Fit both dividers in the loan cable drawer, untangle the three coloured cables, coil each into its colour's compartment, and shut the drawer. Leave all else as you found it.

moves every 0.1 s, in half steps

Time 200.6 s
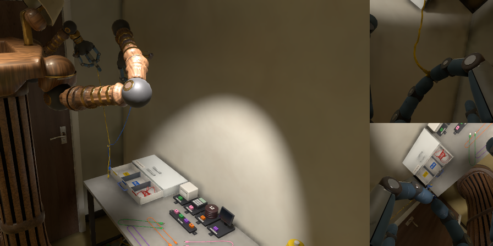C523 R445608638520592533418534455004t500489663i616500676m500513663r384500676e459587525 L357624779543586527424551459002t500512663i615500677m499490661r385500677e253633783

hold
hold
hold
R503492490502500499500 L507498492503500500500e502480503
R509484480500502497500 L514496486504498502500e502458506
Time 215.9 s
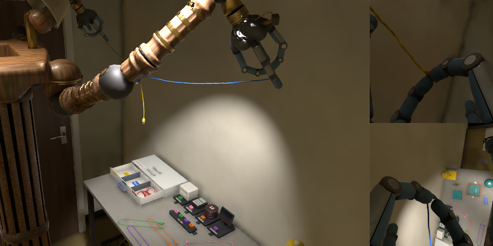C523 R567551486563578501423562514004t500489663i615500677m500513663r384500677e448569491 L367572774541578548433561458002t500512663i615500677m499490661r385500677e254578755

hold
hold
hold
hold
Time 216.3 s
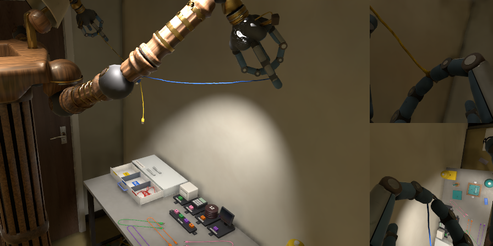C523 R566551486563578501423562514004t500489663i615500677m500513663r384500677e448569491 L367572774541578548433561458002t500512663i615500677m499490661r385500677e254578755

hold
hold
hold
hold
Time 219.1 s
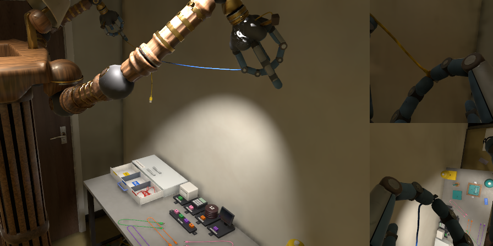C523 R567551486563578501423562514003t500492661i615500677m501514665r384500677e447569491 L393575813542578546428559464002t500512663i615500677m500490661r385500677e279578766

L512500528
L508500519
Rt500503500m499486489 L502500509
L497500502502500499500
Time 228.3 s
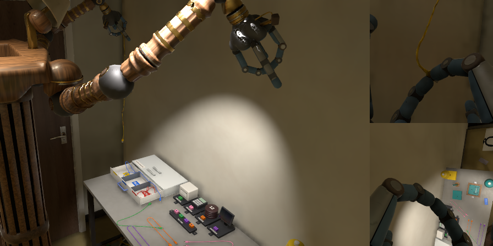C523 R567551486563578501423562514000t500493661i632500669m500510663r369500668e447569491 L396575818542578547428560466002t500512663i615500677m500490661r385500677e282579767

hold
hold
hold
hold
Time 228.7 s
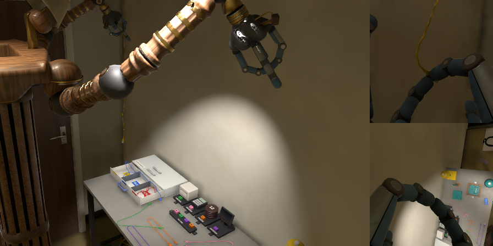C523 R567551486563578501423562514000t500493661i632500669m500510663r369500668e447569491 L396575818542578547428560466002t500512663i615500677m500490661r385500677e282579767

hold
hold
hold
hold
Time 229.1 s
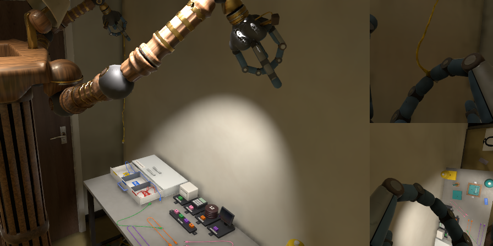C523 R567551486563578501423562514000t500493661i632500669m500510663r369500668e447569491 L396575818542578547428560466002t500512663i615500677m500490661r385500677e282579767

hold
hold
hold
hold
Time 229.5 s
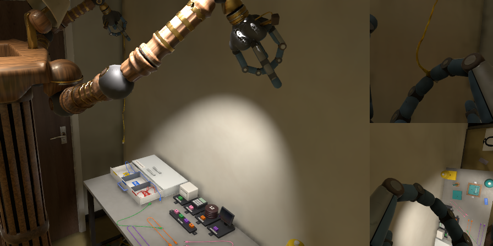C523 R567551486563578501423562514000t500493661i632500669m500510663r369500668e447569491 L396575818542578547428560466002t500512663i615500677m500490661r385500677e282579767

hold
hold
hold
hold
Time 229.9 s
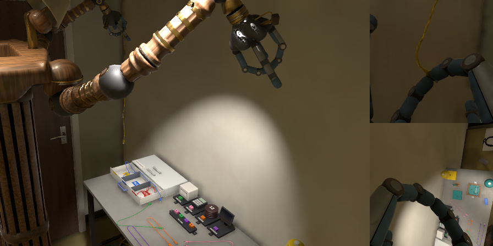C523 R567551486563578501423562514000t500493661i632500669m500510663r369500668e447569491 L396575818542578547428560466002t500512663i615500677m500490661r385500677e282579767

hold
hold
hold
hold
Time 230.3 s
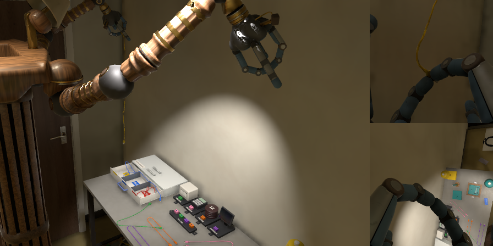C523 R567551486563578501423562514000t500493661i632500669m500510663r369500668e447569491 L396575818542578547428560466002t500512663i615500677m500490661r385500677e282579767

hold
hold
hold
hold
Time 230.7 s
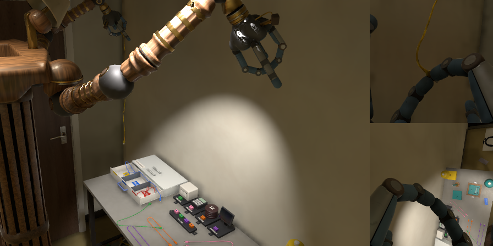C523 R567551486563578501423562514000t500493661i632500669m500510663r369500668e447569491 L396575818542578547428560466002t500512663i615500677m500490661r385500677e282579767

hold
hold
hold
hold
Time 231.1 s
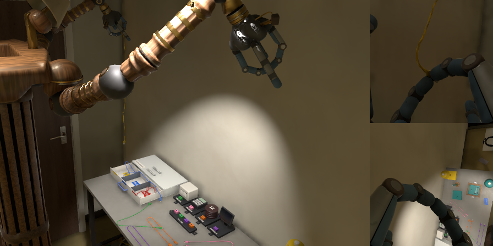C523 R567551486563578501423562514000t500493661i632500669m500510663r369500668e447569491 L396575818542578547428560466002t500512663i615500677m500490661r385500677e282579767

hold
hold
hold
hold
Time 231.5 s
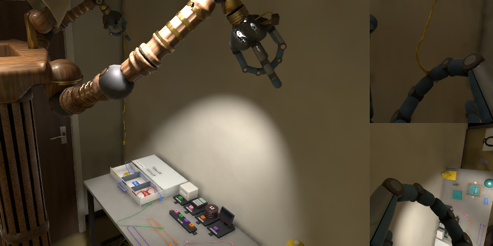C523 R567551486563578501423562514000t500493661i632500669m500510663r369500668e447569491 L396575818542578547428560466002t500512663i615500677m500490661r385500677e282579767

hold
hold
hold
hold
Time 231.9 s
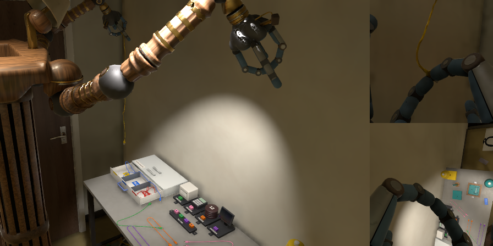C523 R567551486563578501423562514000t500493661i632500669m500510663r369500668e447569491 L396575818542578547428560466002t500512663i615500677m500490661r385500677e282579767

R489512512500498500500
R484528525500496500500t500499501i502500499m500498498r497500499e491526476
R478546540501494502500t500494501i508500494m500503499r493500496e487542467
R471564554501492502500t500489501i513500490m500508499r489500492e486560460
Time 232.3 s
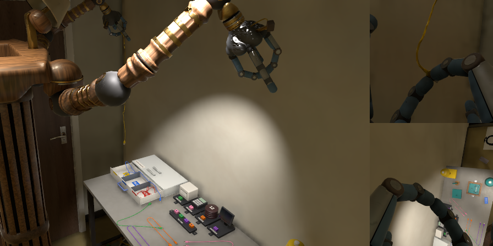C523 R564557492563578503423562512000t500492662i634500667m500510663r365500667e445575486 L396575818542578547428560466002t500512663i615500677m500490661r385500677e282579767

R466580566501490502500t500489501i512500490m500508500r489500491e488574459
R462590574502488503500e488578463
R461592580504488505500i503500497m500503501r495500496e493578472
R462594581504488505500e495576478
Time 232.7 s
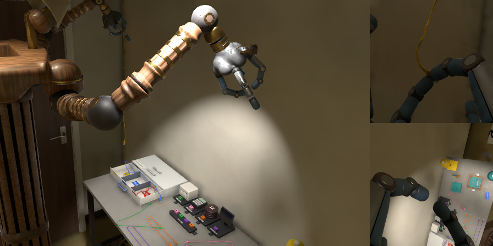C523 R557576508562578508421561507017t500481663i646500658m500518663r355500658e441592476 L396575817542578547428560466002t500512663i615500677m500490661r385500677e282579767

R462594581502486503500e496574483
R461594580502486503500e497574487
R460594578502488503500e498570491
R461594580502488503500e501570494 Le507500502
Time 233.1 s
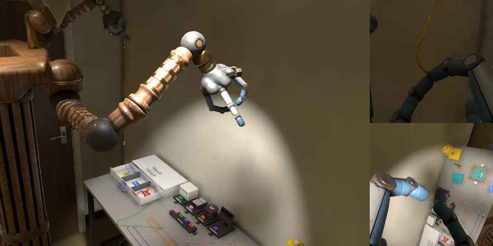C523 R549598525560579513420560500018t500481663i646500657m500518663r354500657e439609472 L396575818542578547428560466002t500512663i615500677m500490661r385500677e282579767

R461592580502488503500e503572500 Le507498502
R461594580502486503500e502570503
R463594578504486502500e502570506
R463594578504488502500e501570507
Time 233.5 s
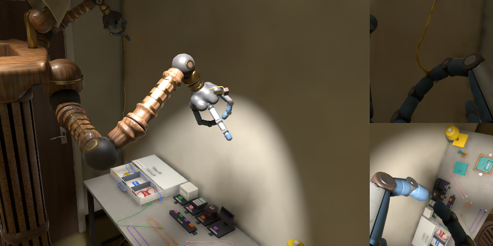C523 R541619544558579520420560494018t500481663i646500657m500518663r354500657e438625472 L396575818542578547428560466002t500512663i615500677m500490661r385500677e282579768

R463592578502488503500
R461592580501488502500
R461594577503488500500
R461592577503488500500e501568520
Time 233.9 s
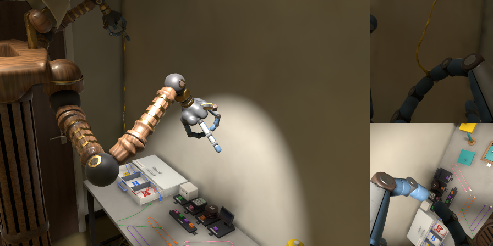C523 R532641561555579526421560488018t500481663i646500657m500518663r354500657e438641475 L396575818542578547428560466002t500512663i615500677m500490661r385500677e282579767

R461592577501488502500e503556520
R461592577500490503500
R463594576498490501500
R463594576498488501500
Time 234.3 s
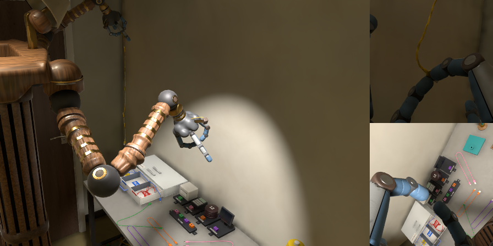C523 R524662579553580529421559481018t500481663i646500657m500518663r354500657e438654480 L396575818542578547428560466002t500512663i615500677m500490661r385500677e282579767

R461594577500488503500
R463592576498490501500
R462594574497490502500
R462594574497490502500
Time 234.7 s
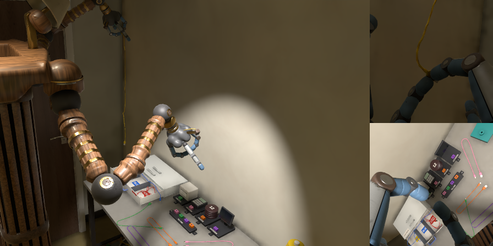C523 R516684596549581532422557474018t500481663i646500657m500518663r354500657e439667487 L396575818542578547428560466002t500512663i615500677m500490661r385500677e282579767

R462594574495490504500
R462594574495490504500
R462594574494490502500
R462594571492490503500
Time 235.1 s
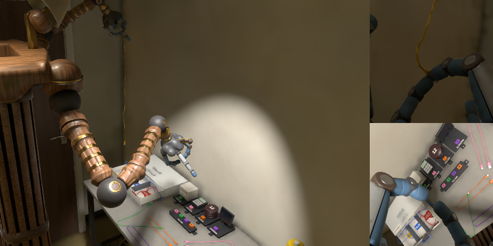C523 R508705614545583532424554465018t500481663i646500657m500518663r354500657e441677497 L396575818542578547428560466002t500512663i615500677m500490661r385500677e282579767

R462594571494490505500e516540556
R461594572494490505500e515542560
R461596572491490505500e520538563
R462596571491490505500e522534567
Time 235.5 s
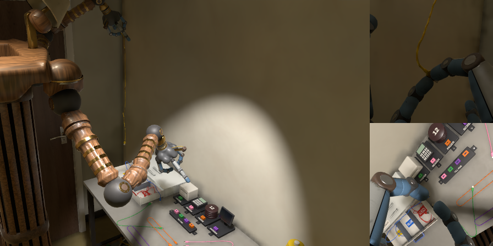C523 R499727630539587530425549456018t500481663i646500657m500518663r354500657e445686510 L396575818542578547428560466002t500512663i615500677m500490661r385500677e282579767

R462596571492490506500e518534567
R462594571492490506500e518532570
R462594571492490506500e515532573
R462594571492490506500e511532575
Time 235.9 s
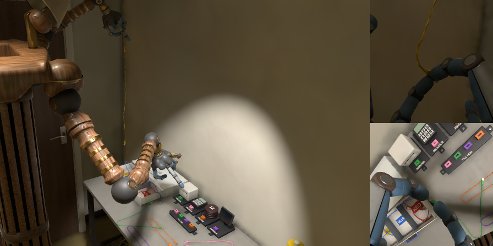C523 R490750647533591527426542447018t500481663i646500657m500518663r354500657e448693525 L396575818542578547428560465002t500512663i615500677m500490661r385500677e282579767

R461596570494490505500e508530578
R462596571494488505500e505528580
R464594570494488505500e503526584
R465590569494490505500e502524586
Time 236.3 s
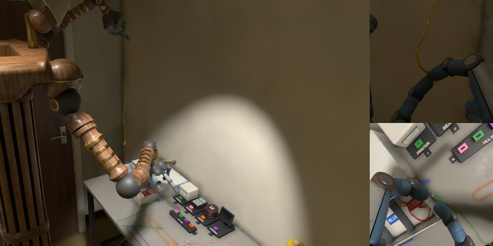C523 R482772663526594523430535438018t500481663i646500657m500518663r354500657e449700543 L396575818542578547428560465002t500512663i615500677m500490661r385500677e282579767

R469580561495492507500e498520578
R474566551497492505500
R482548535
R489530522500496500500
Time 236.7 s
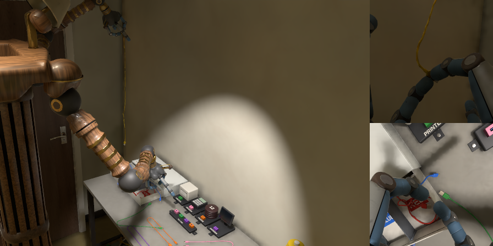C523 R475788675522595520432530433018t500481663i646500657m500518663r354500657e449703558 L396575819542578547428560465002t500512663i615500677m500490661r385500677e282579767

R495512507
hold
hold
hold
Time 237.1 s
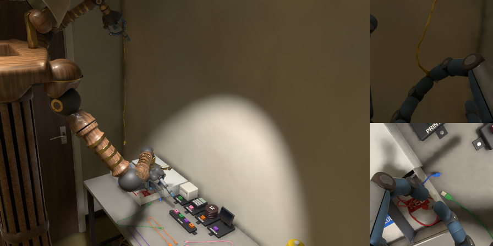C523 R474790676522595520433530432018t500481663i646500657m500518663r354500657e448703559 L396575818542578547428560466002t500512663i615500677m500490661r385500677e282579767

hold
R502498496
R503498495
hold
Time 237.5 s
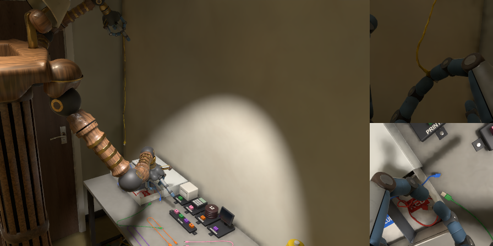C523 R475789676522595521433530432018t500481663i646500657m500518663r354500657e449703559 L396575818542578547428560465002t500512663i615500677m500490661r385500677e282579767

hold
hold
R493502511503502498500t500501499m500498499
R486504524508504494500t500503498i497500503m500495497r502500502
R481508531510504490500t500501500i500500501m500498499r501500500
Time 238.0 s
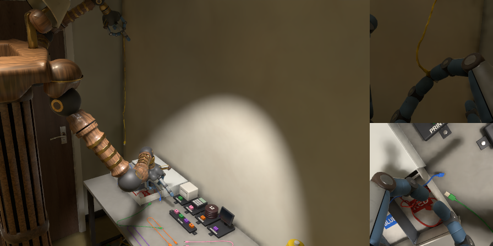C523 R474790679524594523432533434016t500482662i645500658m500517662r354500658e447704560 L396575818542578547428560466002t500512663i615500677m500490661r385500677e282579767

R481508533511504488500t500503498i496500503m500495497r502500502
R482508532510504490500t500500501i501500499m500502501r499500499
R486506524508502491500m500502502r496500496
R492502512r497500497
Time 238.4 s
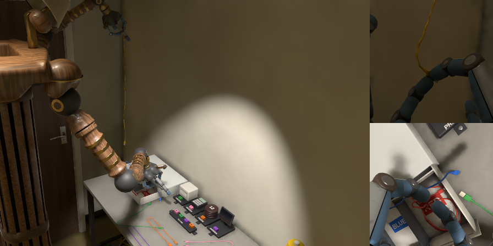C523 R470792687531591528434542438013t500483662i645500659m500516662r356500660e443708564 L396575818542578547428560465002t500512663i615500677m500490661r385500677e282579767

R497498500503500498500r497500497
Rr496500496
hold
R500502497
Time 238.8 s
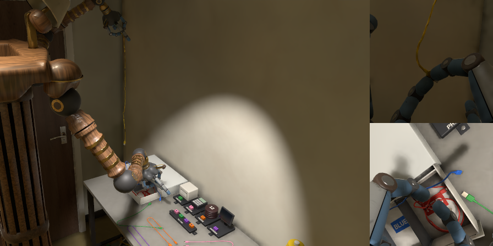C523 R470792687532590529434544439015t500483662i645500658m500517663r357500660e442708564 L396575818542578547428560466002t500512663i615500677m500490661r385500677e282579767

R507514502497502505500
R513528507492504509500
R516536508490504510500
R513538507493504508500
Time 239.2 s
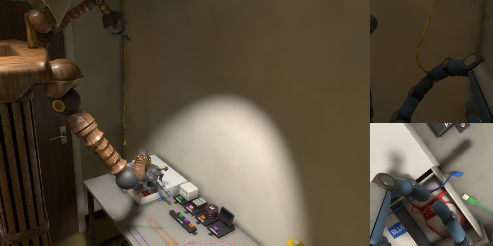C523 R472798688528593524430537438015t500483662i645500658m500517663r357500660e444707570 L396575818542578547428560465002t500512663i615500677m500490661r385500677e282579767

R512532506498502504500
R507522502
R502510499500500500500
R499502496
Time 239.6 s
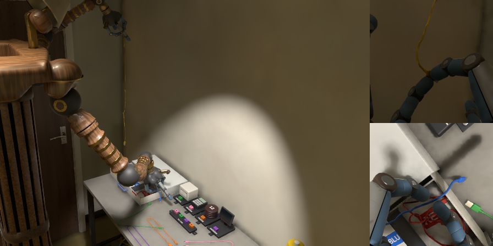C523 R474804690526594522429534438015t500483662i645500658m500517663r357500660e444707575 L396575818542578547428560466002t500512663i615500677m500490661r385500677e282579767

hold
Rt500502500m500497500r497500497
Rt500505500m500495500
Rm500495500
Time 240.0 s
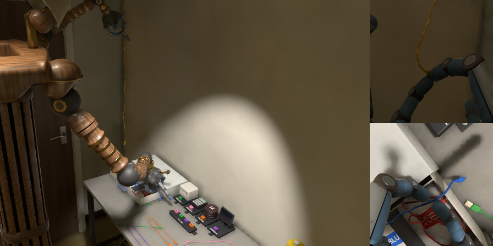C523 R474804690526594522429534438011t500485663i645500658m500515663r357500661e444707575 L396575818542578547428560465002t500512663i615500677m500490661r385500677e282579767

Rt500505500m500495499
Rt500505500m500495499
Rm500495500
Rt500504500m500495500
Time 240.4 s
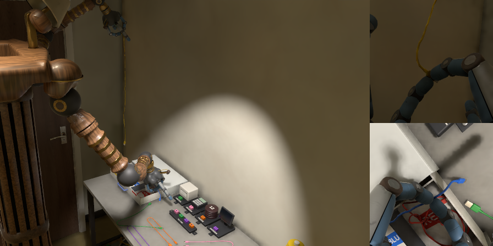C523 R474804690526594522429534438000t500491663i645500658m500509663r358500661e444707574 L396575818542578547428560465002t500512663i615500677m500490661r385500677e282579767

Rt500505500m500494501
Rm500493501
Rt500502498m500497498
Rt500505495i499500501m500493495r497500498
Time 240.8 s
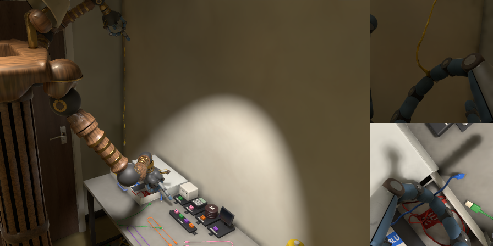C523 R474804690526594522429534438000t500491666i645500658m500507667r358500661e444707575 L396575818542578547428560465002t500512663i615500677m500490661r385500677e282579767

Rt500508493i494500505m500490492r501500501
Rt500509493i492500506m500488492r506500505
Ri492500506r508500506
Ri492500506r509500507
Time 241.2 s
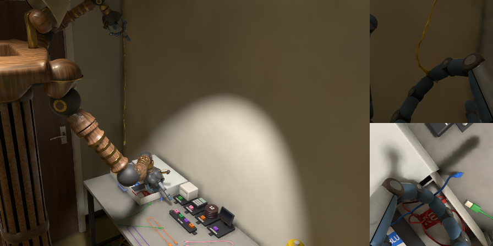C523 R474804690526594522429534438000t500491665i638500663m500507666r362500664e444707574 L396575818542578547428560465002t500512663i615500677m500490661r385500677e282579767

Ri492500505r508500506
Ri492500505r508500505
Ri492500505r506500504
R500492497i492500505
